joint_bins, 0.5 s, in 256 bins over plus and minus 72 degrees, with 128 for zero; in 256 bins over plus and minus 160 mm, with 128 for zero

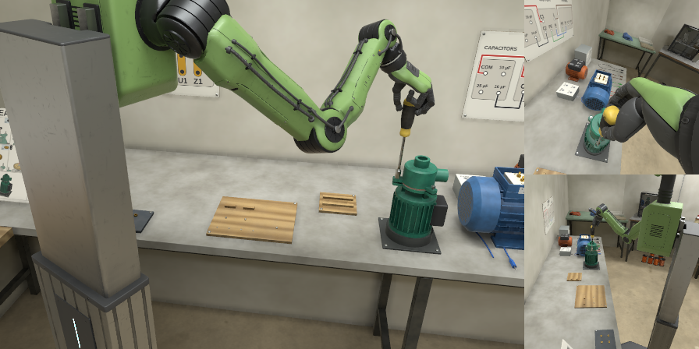R joints 35 27 95 -100 66, 608 -396 384, 28 13 -95, 35 -94 -3, 32, tips 14 23 124, 24 71 125, 6 69 125, -10 44 56. Torso joints 923. Base. Camera -530 -760 767, 72 52 -46, 60 -80 2

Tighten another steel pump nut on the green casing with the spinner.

139 122 114 130 31 88 128 128 128 127 129 128 128 129 128 128 125 134 128 128 128 128
